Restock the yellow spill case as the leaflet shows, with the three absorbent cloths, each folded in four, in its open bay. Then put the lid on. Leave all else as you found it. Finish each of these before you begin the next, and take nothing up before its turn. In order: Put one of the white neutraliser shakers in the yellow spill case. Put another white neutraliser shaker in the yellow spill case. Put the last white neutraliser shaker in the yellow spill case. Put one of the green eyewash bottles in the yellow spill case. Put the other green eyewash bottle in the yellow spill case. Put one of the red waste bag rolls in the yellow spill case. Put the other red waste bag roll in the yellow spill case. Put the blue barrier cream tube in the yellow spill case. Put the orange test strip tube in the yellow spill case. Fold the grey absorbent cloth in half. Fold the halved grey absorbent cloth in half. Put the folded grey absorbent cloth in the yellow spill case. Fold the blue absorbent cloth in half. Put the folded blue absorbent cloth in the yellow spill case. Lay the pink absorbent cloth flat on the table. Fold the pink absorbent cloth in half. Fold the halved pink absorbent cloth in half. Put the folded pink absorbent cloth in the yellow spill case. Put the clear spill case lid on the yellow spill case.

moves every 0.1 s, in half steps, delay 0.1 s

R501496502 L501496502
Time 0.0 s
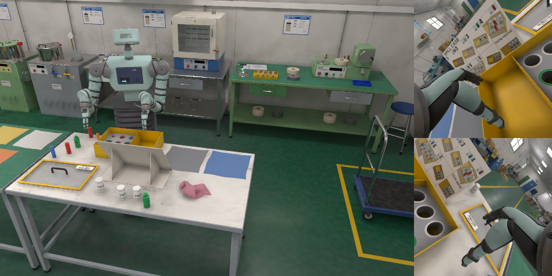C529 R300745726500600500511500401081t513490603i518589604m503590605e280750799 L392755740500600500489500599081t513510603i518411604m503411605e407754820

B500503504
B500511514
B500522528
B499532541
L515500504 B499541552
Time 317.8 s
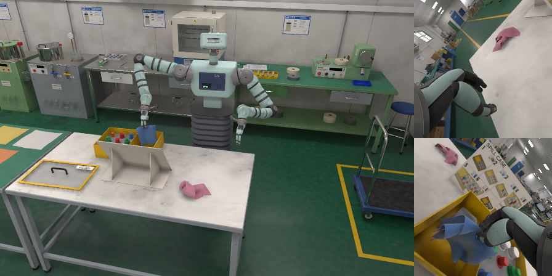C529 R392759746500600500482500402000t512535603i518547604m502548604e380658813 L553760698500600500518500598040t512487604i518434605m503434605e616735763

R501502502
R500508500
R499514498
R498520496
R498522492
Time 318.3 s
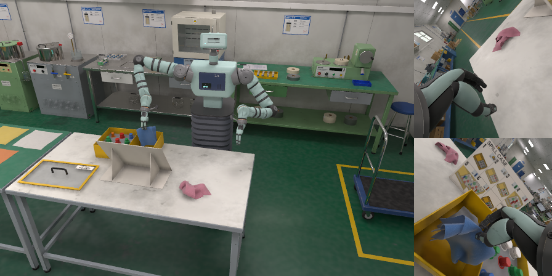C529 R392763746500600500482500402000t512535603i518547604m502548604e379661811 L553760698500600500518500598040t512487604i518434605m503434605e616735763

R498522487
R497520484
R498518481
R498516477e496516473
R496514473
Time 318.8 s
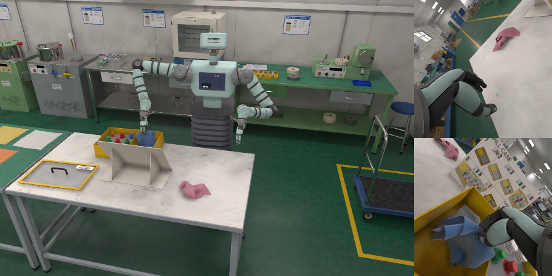C529 R391770741500600500483500402000t512535603i518547604m502548604e378667805 L553760698500600500518500598040t512487604i518434605m503434605e616735763

R496514473
R498516477
R499518479
R499518479
R499520480
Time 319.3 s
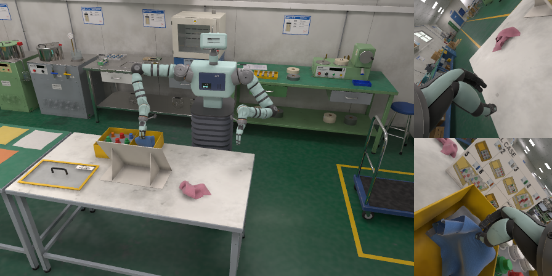C529 R389775733500600500482500402000t512535603i518547604m502548604e378673798 L553760698500600500518500598040t512487604i518434605m503434605e616735763

R499520480
R498520481
R498520481
R498520481
R498520481
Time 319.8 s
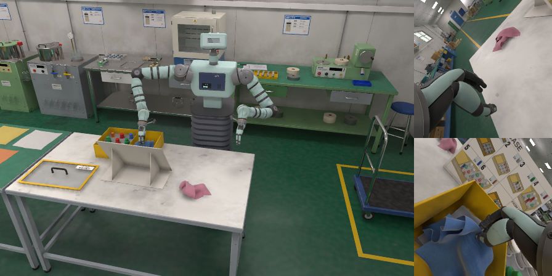C529 R389782727500600500483500402000t512535603i518547604m502548604e378679792 L553760698500600500518500598040t512487604i518434605m503434605e616735763

R498518481
R499518479
R499516480
R498512483
R498508487
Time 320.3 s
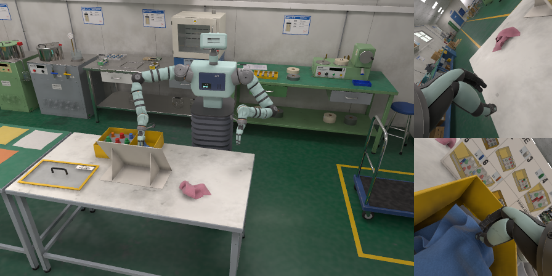C529 R388788722500600500482500402000t512535603i518547604m502548604e379685787 L553760698500600500518500598040t512487604i518434605m503434605e616735763

R501506493
R499502498
hold
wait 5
R502496499
R501496497
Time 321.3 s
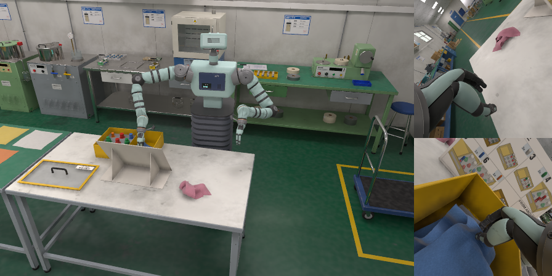C529 R387789720500600500482500402000t512535603i518547604m502548604e380686786 L553760698500600500518500598040t512487604i518434605m503434605e616735763

R499498494
R500498491
R499498489
R498498487
R498496487
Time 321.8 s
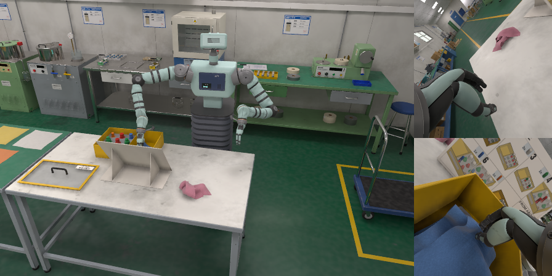C529 R387789718500600500483500402000t512535603i518547604m502548604e380687784 L553760698500600500518500598040t512487604i518434605m503434605e616735763

R499496489
R499498494
R500498496
hold
hold
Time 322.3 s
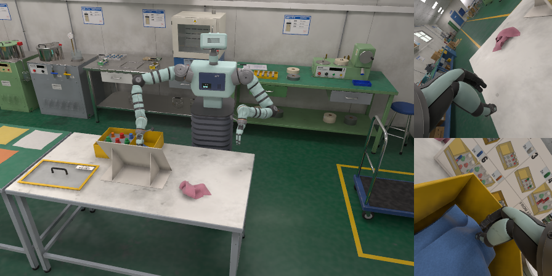C529 R386790715500600500483500402000t512535603i518547604m502548604e381687782 L553760698500600500518500598040t512487604i518434605m503434605e616735763

hold
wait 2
R500492496t506530483i498481490m502490495
R500488491t503517493i499489496m502495498e504488485
R499482494t501495500i499505500m501505500
R501478497t501493501i499504501m500503500
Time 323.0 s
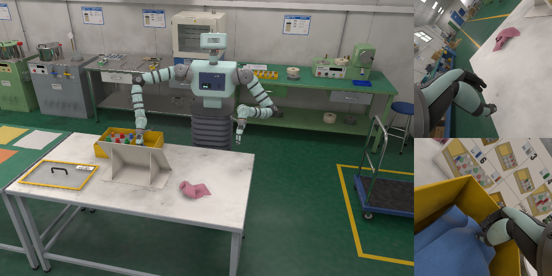C529 R386788713500600500482500402001t512534603i518547604m504549605e381685780 L553760698500600500518500598040t512487604i518434605m503434605e616735763

R501476502t501486501i499511501m499509501
R501476502t500487501i500510501m500508501
R503476501t500492501i500507501
R502478504i500502500m500502500
R502478504
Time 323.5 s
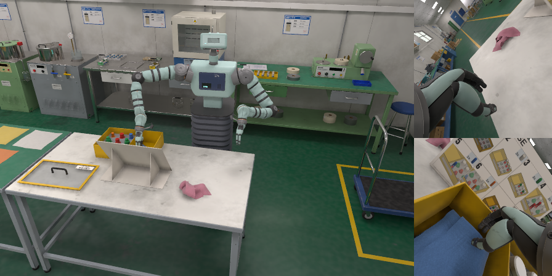C529 R386782713500600500482500402025t513521604i517558606m504558605e381680781 L553760698500600500518500598040t512487604i518434605m503434605e616735763

R502478504
hold
R501494502
hold
hold
R504484503i500501500m500501500
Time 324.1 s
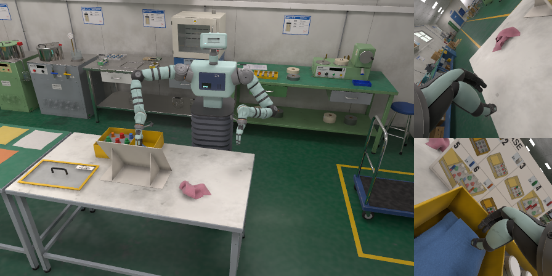C529 R386779714500600500482500402024t513521605i517557605m503558605e381678781 L553760698500600500518500598040t512487604i518434605m503434605e616735763

R503470507t500498500i500502500m500502500
R506458513
R510448515i500502500m500502500
R514444515t500497500i500503500m500503500
R519446513t500498500m500502500
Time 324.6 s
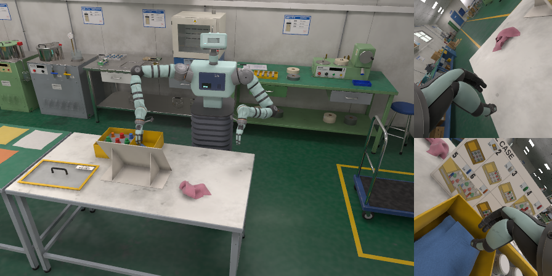C529 R388768716500600500482500402029t513519605i517560605m503560605e380669786 L553760698500600500518500598040t512487604i518434605m503434605e616735763

R533452509t500496500i500504500m500503500
R545460505t500498500i500502500
R552468502t500496500i500503500m500503500
R555476498t500498500e504488489
R546484498t500497500i500502500m500502500
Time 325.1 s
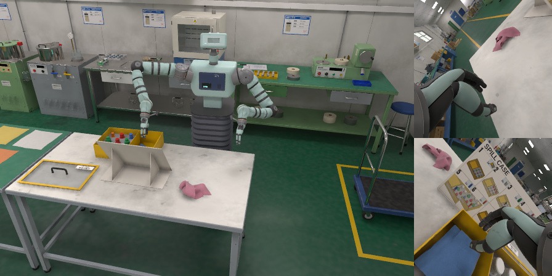C529 R400759717500600500482500402037t512515605i517564605m503564605e380663788 L553760698500600500518500598040t512487604i518434605m503434605e616735763

R535490499
R518494500m500501500
hold
hold
hold
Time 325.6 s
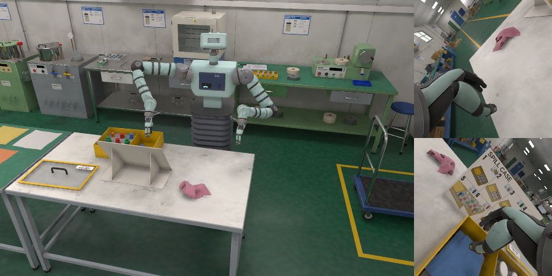C529 R404758717500600500482500402040t512513605i517565605m503565605e381663787 L553760698500600500518500598040t512487604i518434605m503434605e616735763

hold
hold
B501500503
B503500506
B504500508
B504499510
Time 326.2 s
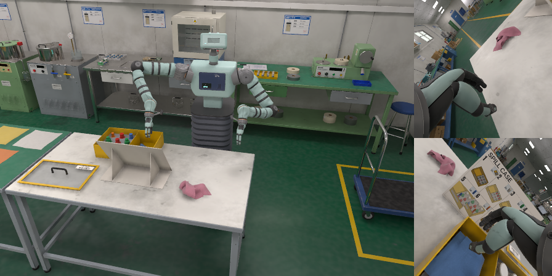C529 R405758715500600500484500401040t512513605i517565605m503565605e381663784 L554760698500600500517500599040t512487604i518434605m503434605e617735764

B505499512
B507500514
B507500515
B507499516
B507499516
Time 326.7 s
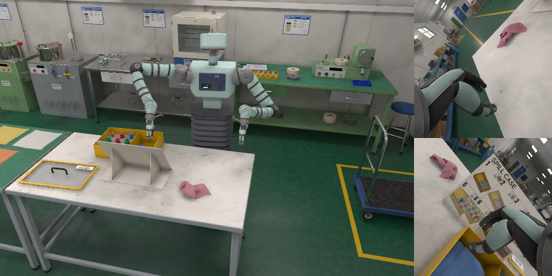C529 R409758706500600500489500401040t512513605i517565605m503565605e381663773 L559760697500600500512500599040t512487604i518434605m503434605e618735766

B507500516
B507500515
B507499514
B506499513
B505500511
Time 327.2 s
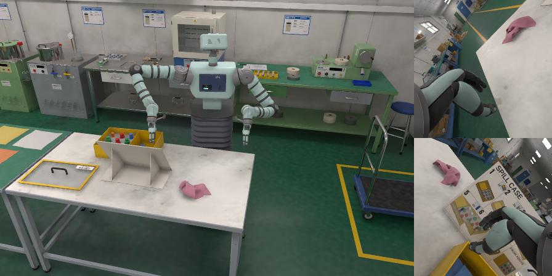C529 R414758696500600500495500400040t512513605i517565605m503565605e382663762 L564760696499600500506500600040t512487604i518434605m503434605e619735768

B504500508
B503500506
hold
hold
hold
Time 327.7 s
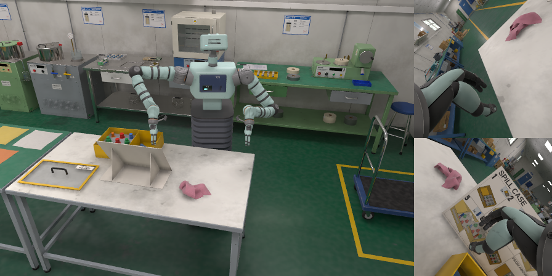C529 R416758692500600500497500400040t512513605i517565605m503565605e383663758 L566760696499600500503500600040t512487604i518434605m503434605e620735769

hold
hold
hold
hold
hold
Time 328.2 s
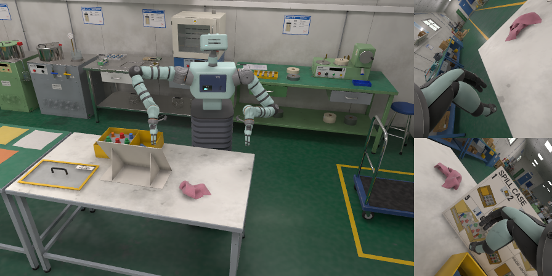C529 R416758693500600500497500400040t512513605i517565605m503565605e383663758 L566760696500600500503500600040t512487604i518434605m503434605e620735769

hold
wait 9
R514496498
R529498491500502500500t500501500
R543500484500504500500
R558500477500504500500t500502500i500499500m500499500
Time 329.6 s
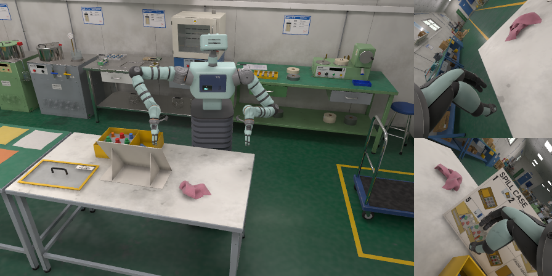C529 R420758691500600500496500400040t512513605i517565605m503565605e385664754 L566760696500600500503500600040t512487604i518434605m503434605e620735769

R569502469500504500500t500501500
R573506463498506501500t500501500
R572508461498506501500m500499500e544520430
R570508460500504500500t500501500e550518434
R564510458500504500500t500505499i500497499m500498499e552518437
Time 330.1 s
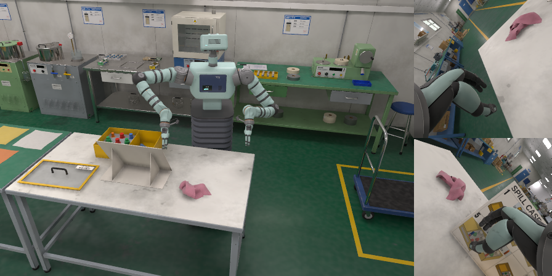C529 R439760681500600500491500400037t513514605i517564605m503564605e395670736 L566760696500600500503500600040t512487604i518434605m503434605e620735769

R561512455498506501500t500501500i500499500m500499500
R558516454t500504500i500497500m500498500
R555520453499504498500t500499500i500501500m500501500
R551526449499504498500i500499500m500499500
R547532444t500499500
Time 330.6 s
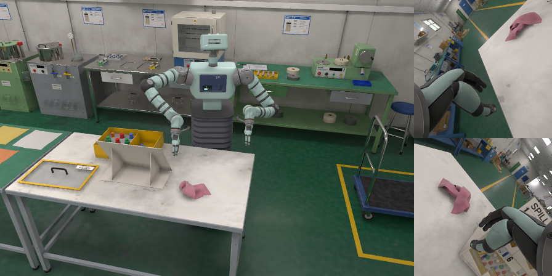C529 R456766668500600501486501401033t513517604i517562605m503563605e411677722 L566760696500600500503500600040t512487604i518434605m503434605e620735769

R545538441498502501500e567538463
R540542441498504501500i500501500e569542469
R535544443497504499500i501500500e569548473
R529546444497504499500
R519544451i500499500
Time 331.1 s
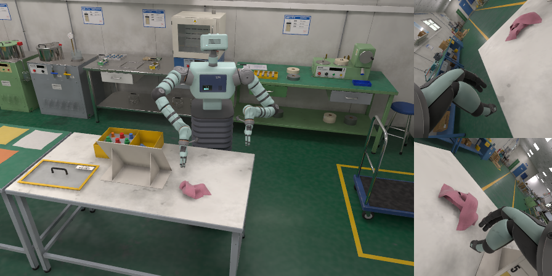C529 R467778651500600501483501401033t513517604i518562605m503562605e430689714 L566760696499600500503500600040t512487604i518434605m503434605e620735769

R511540459
R506532471
R502522481
R498510492
hold
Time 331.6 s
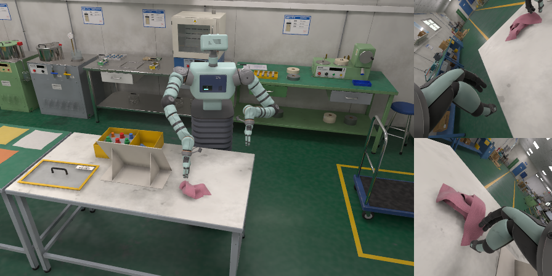C529 R471787642500600500482500402033t513517604i518562605m503562605e440699714 L566760696499600500503500600040t512487604i518434605m503434605e620735769

hold
hold
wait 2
R497498504
hold
R497496504
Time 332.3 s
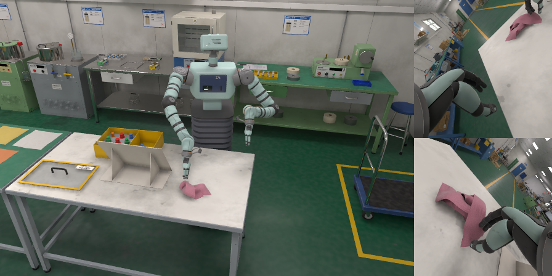C529 R470788642500600500483500402033t513517604i518562605m503562605e439699714 L566760696499600500503500600040t512487604i518434605m503434605e620735769

hold
hold
R498502501500502500500t500501500
R497506499500504500500
R498510496500506500500t500505500i500497500m500498500
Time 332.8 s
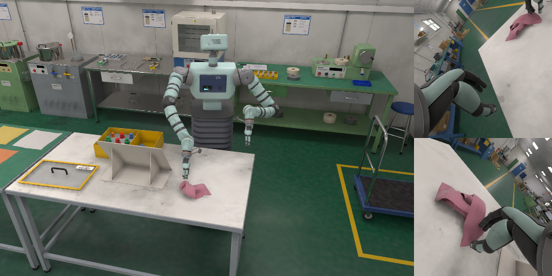C529 R470789642500600500482500402032t513517604i518562605m503562605e440700714 L566760696499600500503500600040t512487604i518434605m503434605e620735769

R497516495500506500500t500501500i500499500
R497520495500508500500t500506499i500496500
R496522497500510500500t500499500i500500501
R499520498i500501500
R501518502i500501500
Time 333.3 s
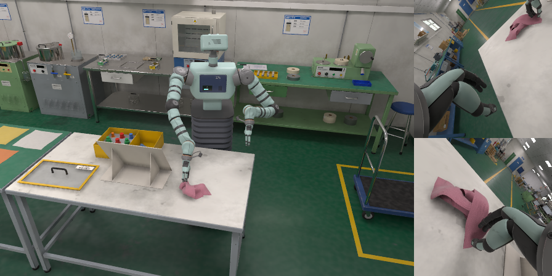C529 R469794640500600500475500403027t513521604i518559606m503560605e447707716 L566760696499600500503500600040t512487604i518434605m503434605e620735769

R499514503
R497510504
hold
hold
hold
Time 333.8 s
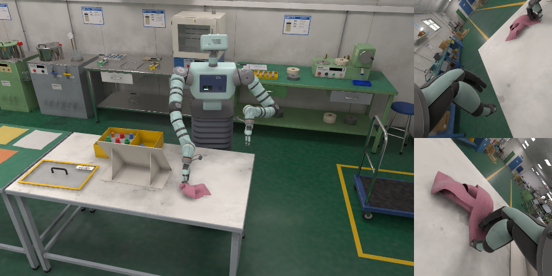C529 R469798640500600500475500403029t513519604i518560605m503560605e449710717 L566760696499600500503500600040t512487604i518434605m503434605e620735769

hold
hold
R501496502
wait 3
R497500504
R497506504
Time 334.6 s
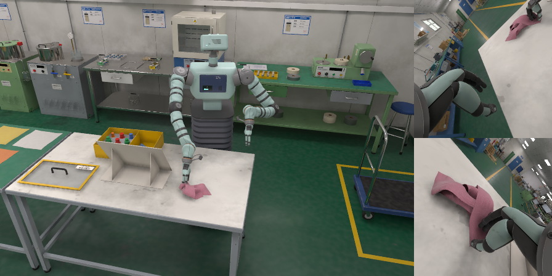C529 R470798640500600500475500403029t513519604i518560605m503560605e450710717 L566760696499600500503500600040t512487604i518434605m503434605e620735769

R499510503
R499512503
R500510504
Ri500501500
R498504505
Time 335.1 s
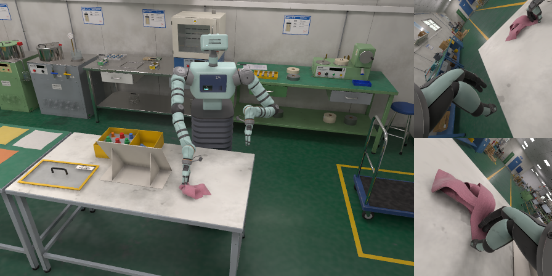C529 R470800640500600499474499403029t513519604i517560605m503560605e453714719 L567760696499600500503500600040t512487604i518434605m503434605e620735769

R500502504
hold
R498502505i501501501
Ri501502501
hold
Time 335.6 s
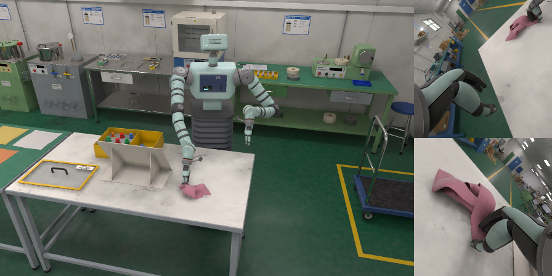C529 R470800640500600500475500403029t513518604i518559605m503560605e453713719 L567760696499600500503500600040t512487604i518434605m503434605e620735769

R500502504m501501501
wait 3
Rt500504500i500499500m500499500
Rt501511498i500494499m499496499
Rt501517496i499490498m500494498
Ri499490498
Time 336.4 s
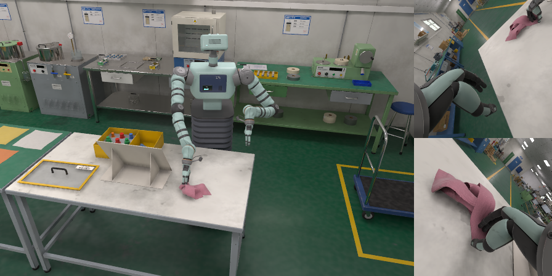C529 R470800639500600500475500403021t513524604i518557605m504558605e453713719 L567760696499600500503500600040t512487604i518434605m503434605e620735769

Rt501511497i499491498m500495499
Rt499490503i501506502m500502502
Rt499489503i501507502m499502502
R498500505t499489503i501509503
R498502505t500499501i500503501m500501501
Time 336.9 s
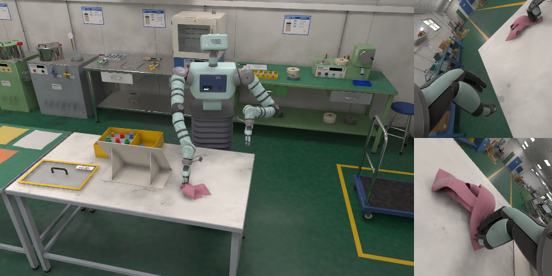C529 R470800640500600500475500403013t513527603i518552604m503554605e453713719 L567760696499600500503500600040t512487604i518434605m503434605e620735769

Rt501506499i500498500m500499500
Rt501513496i500494498m500497499
Rt501513496i500493498m500496499
Rt501516494i499490497m500495498
Rm500496499
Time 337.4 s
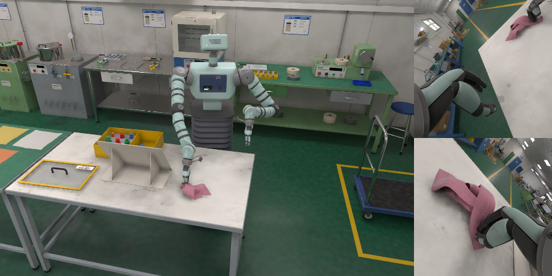C529 R470801639500600500475500403000t514537601i518547603m503551603e453714719 L566760696499600500503500600040t512487604i518434605m503434605e620735769

Rt502511495i499492497m500496499
R498502505t500490504i501506502m500504502
Rt501499501i500499500m500501501
Rt500491504i501505503m500502503
Rt500499501i500504501m500502501
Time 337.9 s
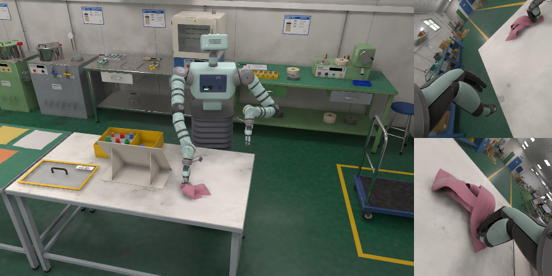C529 R470801640500600500475500403000t513536602i517546603m503549604e453714719 L567760696499600500503500600040t512487604i518434605m503434605e620735769

Rt501509497i500497499m500498500
Rt503518492i500491496m500495498
Rt502515494i500492498m500496499
Rt503519490i499488495m500495498
Rt504517491
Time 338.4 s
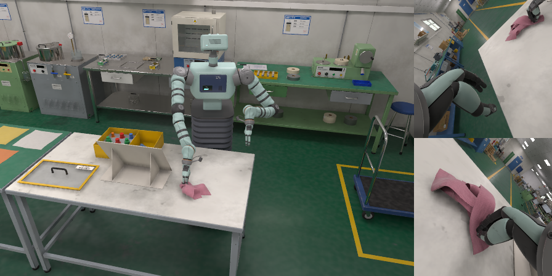C529 R469801639500600500474500403000t512541601i518545603m503546603e453714719 L566760696499600500503500600040t512487604i518434605m503434605e620735769

Rt501495503i500502502m500499502
Rt502495504
Rt502497503i501501502m500498502
Rt501502501i501499501m500496501
Rt501503500i501498501m500496500
